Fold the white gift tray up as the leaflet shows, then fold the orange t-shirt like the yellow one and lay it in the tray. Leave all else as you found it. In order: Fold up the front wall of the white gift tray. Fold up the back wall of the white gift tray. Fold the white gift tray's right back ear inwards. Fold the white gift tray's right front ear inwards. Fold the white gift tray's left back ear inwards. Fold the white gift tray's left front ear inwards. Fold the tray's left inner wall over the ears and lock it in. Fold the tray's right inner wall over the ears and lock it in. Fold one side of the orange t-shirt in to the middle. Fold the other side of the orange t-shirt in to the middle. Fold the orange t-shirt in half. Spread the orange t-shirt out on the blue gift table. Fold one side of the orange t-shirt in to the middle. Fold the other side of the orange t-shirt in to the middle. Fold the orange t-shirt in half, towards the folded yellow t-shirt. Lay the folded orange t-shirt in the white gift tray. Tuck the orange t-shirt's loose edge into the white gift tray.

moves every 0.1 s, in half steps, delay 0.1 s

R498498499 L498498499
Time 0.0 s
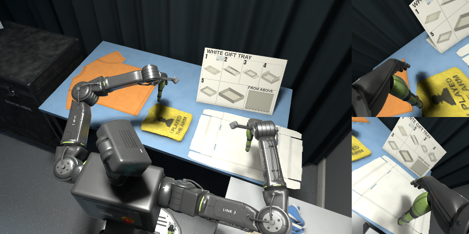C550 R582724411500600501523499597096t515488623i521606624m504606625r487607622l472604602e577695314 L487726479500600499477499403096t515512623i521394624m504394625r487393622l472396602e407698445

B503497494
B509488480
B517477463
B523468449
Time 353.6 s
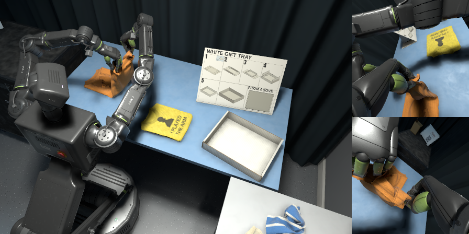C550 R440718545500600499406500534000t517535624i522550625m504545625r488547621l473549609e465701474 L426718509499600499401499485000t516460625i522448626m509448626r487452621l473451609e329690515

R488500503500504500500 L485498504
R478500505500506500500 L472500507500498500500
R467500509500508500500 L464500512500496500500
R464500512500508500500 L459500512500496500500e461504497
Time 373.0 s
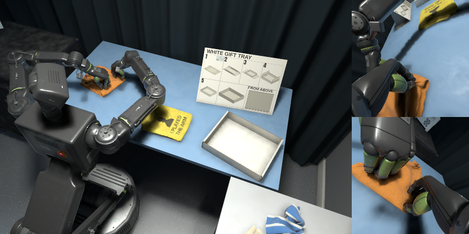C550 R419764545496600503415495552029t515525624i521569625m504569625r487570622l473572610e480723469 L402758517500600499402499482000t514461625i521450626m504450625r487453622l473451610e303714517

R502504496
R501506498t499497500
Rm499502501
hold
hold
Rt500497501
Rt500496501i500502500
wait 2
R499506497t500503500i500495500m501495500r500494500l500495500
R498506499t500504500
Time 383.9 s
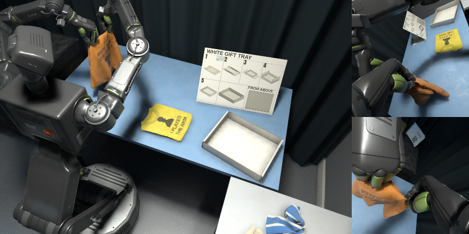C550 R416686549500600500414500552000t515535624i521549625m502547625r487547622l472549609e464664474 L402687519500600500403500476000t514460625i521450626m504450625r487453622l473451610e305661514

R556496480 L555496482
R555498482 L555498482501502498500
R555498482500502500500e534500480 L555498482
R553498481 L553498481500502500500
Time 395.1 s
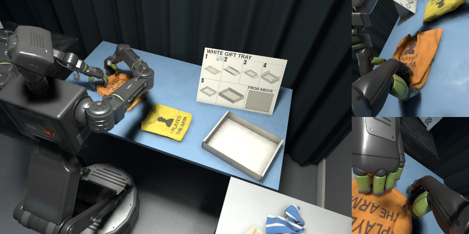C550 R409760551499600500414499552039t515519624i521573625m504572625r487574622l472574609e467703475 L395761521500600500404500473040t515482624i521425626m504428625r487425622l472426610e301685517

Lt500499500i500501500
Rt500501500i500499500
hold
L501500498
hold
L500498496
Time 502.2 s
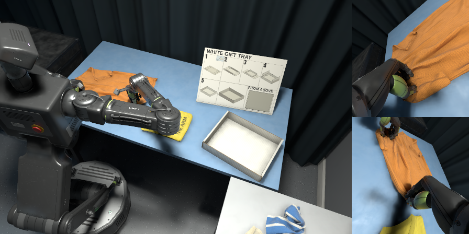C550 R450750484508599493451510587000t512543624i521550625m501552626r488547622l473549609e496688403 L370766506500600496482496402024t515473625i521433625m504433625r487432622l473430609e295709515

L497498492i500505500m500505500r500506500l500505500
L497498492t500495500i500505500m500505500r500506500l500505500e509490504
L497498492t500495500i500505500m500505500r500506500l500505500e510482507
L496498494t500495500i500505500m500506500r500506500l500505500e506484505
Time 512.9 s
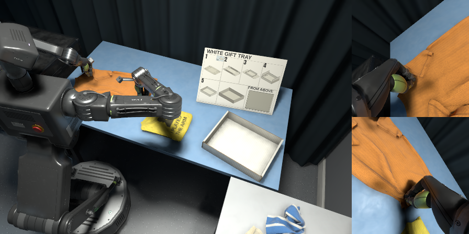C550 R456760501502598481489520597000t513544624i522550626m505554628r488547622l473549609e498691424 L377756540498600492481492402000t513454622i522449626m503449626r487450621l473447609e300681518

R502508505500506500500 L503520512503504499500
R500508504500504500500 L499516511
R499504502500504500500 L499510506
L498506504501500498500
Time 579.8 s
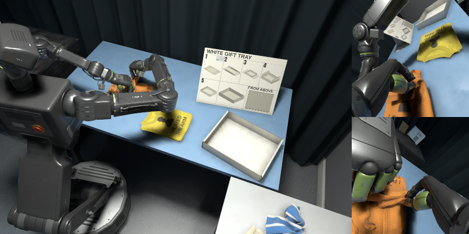C550 R446751530481597512417478551000t514539625i522551626m507551626r487548622l472549609e493702443 L441751496515599503403515483001t514464625i522448626m506448626r488453622l472451609e338690514

R510512498494500489500 L512514497502504496500e510530493
R511520496492498485500 L512522497501504498500e511538492
R510516498492500485500 L513518495499504497500e511532492
R508522497490500484500 L511524494e509534491
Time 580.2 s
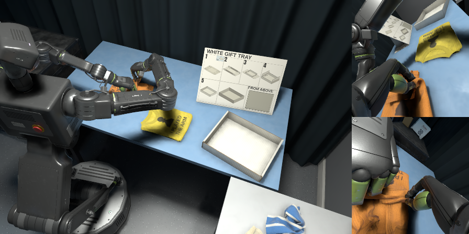C550 R449754530489599506415488551000t514539625i522551626m507551626r487548622l472549609e492701445 L444755496516599502402516486001t514464625i522448626m506448626r488453622l472451609e339697513

R508520497491500482500i497478489 L509522495501500498500e510536489
R507520499491500482500 L509522495502500496500e505538489
R505520498492500485500 L506522496e505536489
R503516499494500489500t506538480 L504516497e504528491
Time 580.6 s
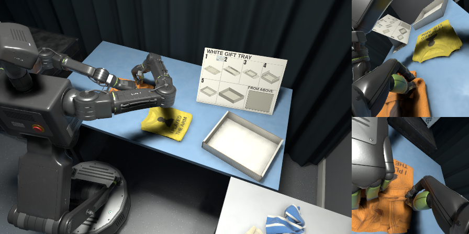C550 R452760529501600499415502552000t514539625i521551626m507551626r487548622l472549609e491701448 L447760495518598502403518487001t514464625i522448626m506448626r488453622l472451609e341705511

R501508498495500491500 L501510498e502524492
hold
L498500499
R498500499
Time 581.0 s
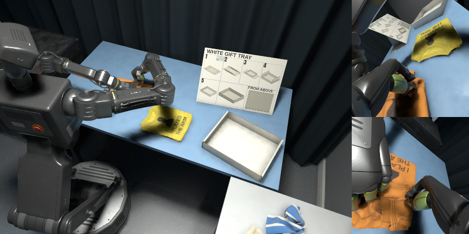C550 R452761529506600496415508552000t514539625i521551626m507551626r487548622l472549609e490701450 L447762495518598502403518487001t514464625i522448626m506448626r488453622l472451609e341710510

hold
hold
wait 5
R504498497 L504500497501500498500t506459479
R509498495t504528487i498486494m498494496r500505501l499505501 L510500498501502498500t505469486i497515494m498506496r499495500l499495501e509516491
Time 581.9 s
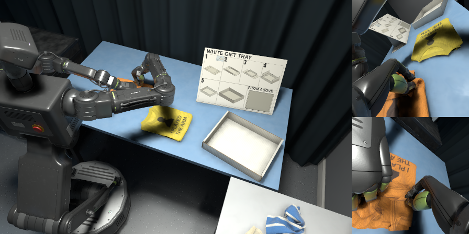C550 R452762529506600496415508552000t514539625i521551626m507551626r487548622l472549609e490701450 L447762495518598503403518487001t514464625i522448626m506448626r488453622l472451609e341709510

R512498497t502504497i500507500m498509499r500511501l498513501 L512500497t502493496i499495500m498492499r499487501l498487501e510520489
R512498497499500497500t501486500i500518500m498518499r500520501l500523500 L511498494498502499500t502512499i500483500m498482499r499478501l499476500e511516490
R511498496t502480500i501520499r500520499l501519499 L511498494t502517500i501480499m499483500r500482500l500483500
R511498496t501480501i500519498m499516499r501516498 L511498496501502498500t501520500i500482497m500487500r501491498
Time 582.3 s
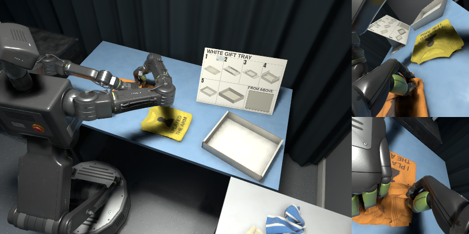C550 R455762529507600496415508552014t515534624i521562626m505564625r487562623l471567610e491701449 L450762494519598502402519488015t515467624i521439627m504435625r486436623l471433610e343713508

R511498496t500491500i500513498m499511499r501512498l501505499 L511498496501504498500t500514499i500492498m500495500r501494499l501495499
R511498496t500498500i500508499r501508499 L511498496t501509499i500499500l501496499
R511498496499500497500r501505500 L511498496500502500500
R511498496t500508500i500501501m500501501r500497501 L511498496501502498500t500502500
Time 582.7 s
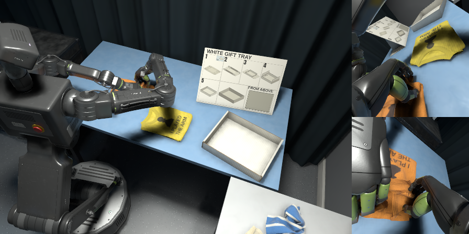C550 R458762528507600495415509552042t515520624i521578624m504577624r488577620l473574609e491701449 L453762494519598502402519490042t515484623i521427625m504427625r488428622l472426609e345712507

R511498496t501516498i500494501m500496501r499495501 L511496496501504498500t500499501
R512498497498500499500t502525493i500487499m500493499 L511498496t500498501
R512498497t502526491i499485498m500491498r500497500l500499500 L511498496500502500500t500496501
R511496496t501513496i499491499m500494499r500496500l500497500 L510498498501502498500t500496500
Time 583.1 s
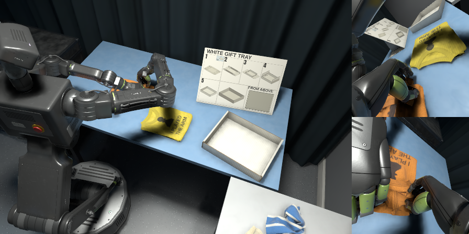C550 R461762528508599494415510552015t517541620i521569624m504573624r487573621l473575609e491701448 L456762493520598501402520492041t515484624i521428625m504427625r488427622l472425609e348712506

R504498495501500498500t498476506i500506502m500501502r500500501l500501500 L505496498t500496500
R499498497r500501500l500501500 Lt500497500
Rm500504502r500502500 L498498499500500500500
Ri500502500m500503501
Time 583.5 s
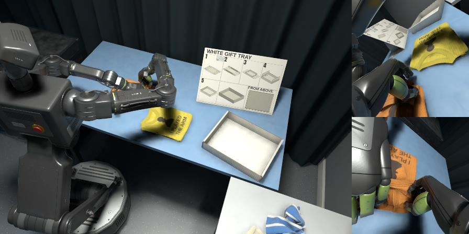C550 R463762527509599495415510551031t515526624i521571625m504572626r487572622l473574609e491700448 L458762493520598502402520493037t515480624i521428625m504427625r488427622l472425609e349712505

Rt500498500
hold
hold
Rm501499499 L495498497
hold
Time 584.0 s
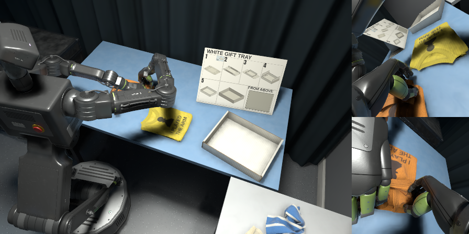C550 R463762527509599495415511552036t515522624i521572625m504574626r487573621l473574609e491700448 L458762493520598501402520493037t516479624i521428625m504427625r488427622l472425609e349712505

hold
Rm500499500 L496496498
hold
Rm499499500
hold
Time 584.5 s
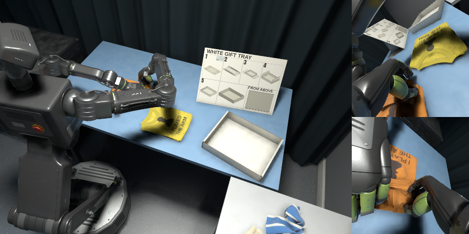C550 R463762527509599495415511552036t515522624i521572625m504572625r487573621l473574609e491700448 L457762493520598501402520493037t516479624i521428625m504427625r488427622l472425609e349712505

R500498500i501501501 L499498497
R505498498 L504498497
R508498497 L508498497501502498500
R511498496 L511498496501504498500
R511496496 L511498496
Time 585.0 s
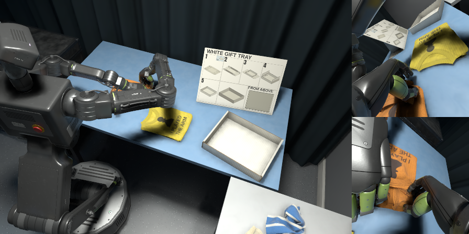C550 R464762527509599495415510551036t515522624i522573626m504572625r487573621l473574609e492700447 L459762493521598501402521494037t516479624i521428625m504427625r488427622l472425609e350711505

R511496496i499500499 L511498496499502497500
R511498496 L511498496499502497500
R511498496 L511498496501504498500
R511498496 L511498496t499499500
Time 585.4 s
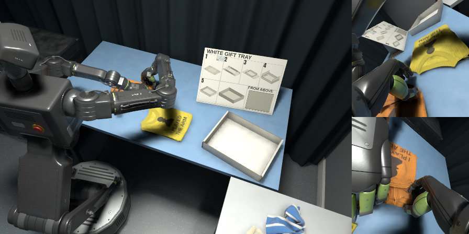C550 R467762527509599495415511552036t515522624i521573625m504572625r487573621l473574609e492700446 L462762492522598501402522496037t516479624i521428625m504427625r488427622l472425609e352711504

R511498496 L509498495501502498500
R511498496 L509498495499502497500
R511496496 L511498496
R511496496 L511498496501502498500
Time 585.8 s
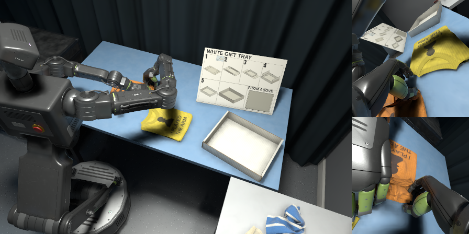C550 R470762526509599495415510551036t515522624i521573625m504572625r487573621l473574609e492700446 L464762492523597500403523498036t515478624i521428625m504427625r488427622l472425609e354711502

R511498496 L509498495501504498500
R509498495 L508498497
R504498497
hold
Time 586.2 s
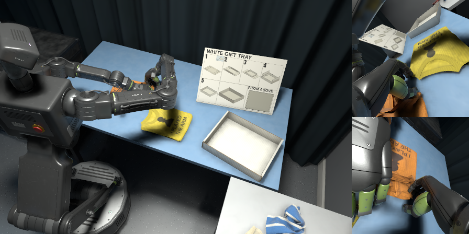C550 R472762526509599495415510551036t515522624i521573625m504572625r487573621l473574609e492700445 L467763491523597500403523500036t515478624i521428625m504427625r488427622l472425609e356711501

hold
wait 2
L499498497
hold
hold
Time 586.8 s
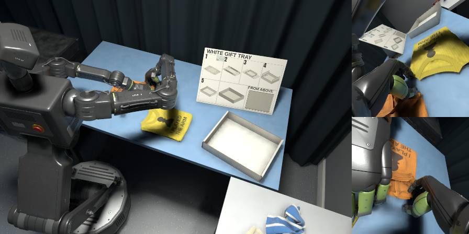C550 R472762526509599495415511551036t515522624i521573625m504572625r487573621l473574609e492700445 L467763491524597500403524500036t515478624i521428625m504427625r488427622l472425609e357711500

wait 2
R499486497 L496486498
R497472496501500503500 L496472498
R495454497503500504500 L492456498499496502500
R491446500503500504500e504478495 L487448499501494503500
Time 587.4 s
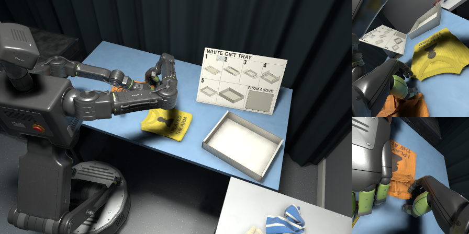C550 R472760525508600495415510552036t515522624i521573625m504572625r487573621l473574609e493700445 L467760491524597500403524500036t515478624i521428625m504427625r488427622l472425609e357709501

R486456502 L484452497501494503500
R479472503 L479462497501494503500
R463484509 L469470496500494504500e485490513
R449488514 L460476495498494504500
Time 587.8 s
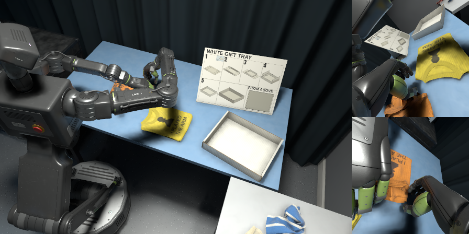C550 R470751526507600496415508552036t515522624i521573625m504572625r487573621l473574609e493696444 L464751491521598501402521495036t515478624i521428625m504427625r488427622l472425609e354704504

R436490519499500497500 L455482492498494504500
R429490520497500496500 L452486493500494504500
R442494515497500496500 L461490493500496504500
R462496511499500497500 L474494494
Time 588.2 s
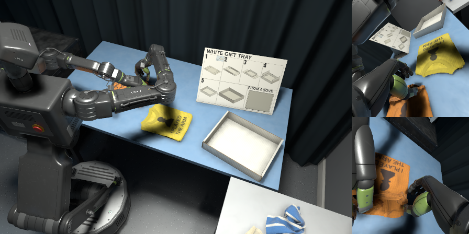C550 R457749530508600495415510551036t515522624i521573625m504572625r487573621l473574609e491696450 L455747490518598502402518491036t515478624i521428625m504427625r488427622l472425609e348702508

R482498505 L486498496
R494498499
hold
hold
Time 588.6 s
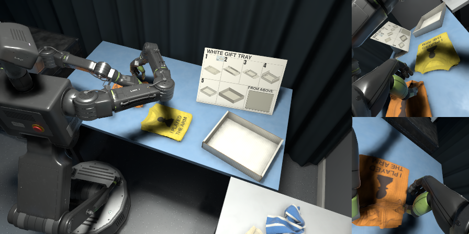C550 R452749532509599494415511551036t515522624i521573625m504572625r487573621l473574609e490696453 L451746489517598502402517490036t515478624i521428625m504427625r488427622l472425609e346702510

R490496498502500501500 L489498504499500502500
R485498495503500504500 L480500510
R477502492504498506500 L469506519501502503500
R470506488505498509500 L459512525500504504500
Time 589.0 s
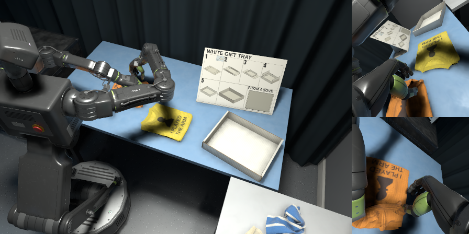C550 R451749531508600495415509552036t515522624i521573625m504572625r487573621l473574609e490697452 L449747491516599501402516490036t515478624i521428625m504427625r488427622l472425609e344702511

R468510489507498510500 L457516526500504504500
R471512491506498507500 L464520521499504502500
R478516494502500505500 L473522511
R484520497501500503500 L480526506
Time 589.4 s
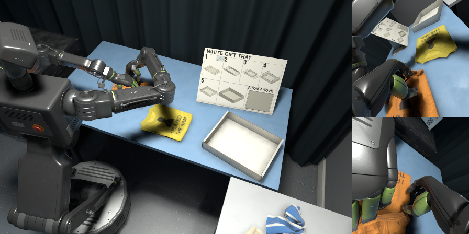C550 R445752530502600499414502550036t515522624i521573625m504572625r487573621l473574609e491699450 L441750496514599501401514493036t515478624i521428625m504427625r488427622l472425609e336702514

R487524500 L485530504
R489530499 L489534499
R496526498 L496530498
R504518497 L505522498
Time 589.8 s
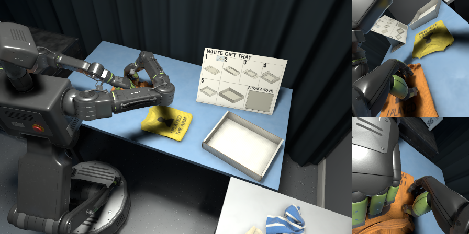C550 R442758530501600499414501550036t515522624i521573625m504572625r487573621l473574609e490702451 L438758497514599501401514493036t515478624i521428625m504427625r488427622l472425609e333706514

R516512494 L516514494
R525506494 L523508493
R528502493e506496487 L528502493
R526500492e506490492 L525498494
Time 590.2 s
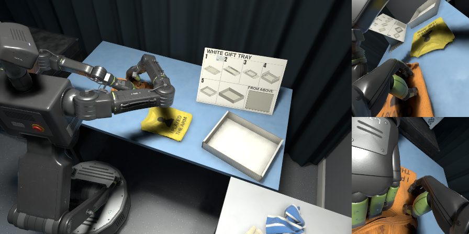C550 R445761529500600500414501550036t515522624i521573625m504572625r487573621l473574609e490703449 L442762497514599501401514493036t515478624i521428625m504427625r488427622l472425609e337708512

R525498494e504496491 L523498493
R522496495 L523498493
R523498493 L522498495
R525498494 L521498492
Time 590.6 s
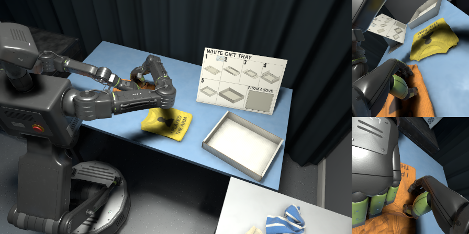C550 R451761528500600500414501550036t515522624i521573625m504572625r487573621l473574609e491702447 L447762496514599501401514493036t515478624i521428625m504427625r488427622l472425609e342708510

R525498494 L520498494501500498500
R523496493 L520498494
R523496493 L518498495501500498500
R525498494 L516498494
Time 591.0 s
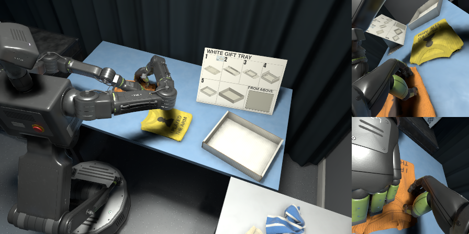C550 R457761527500600500414501550036t515522624i521573625m504572625r487573621l473574609e492702445 L453762495514599501401514493036t515478624i521428625m504427625r488427622l472425609e347708507

R528498493 L518498495502502496500
R530498492499500497500 L519498493500504496500
R532498493497500496500 L518498495500504496500
R531498495497500496500 L516496494500504496500
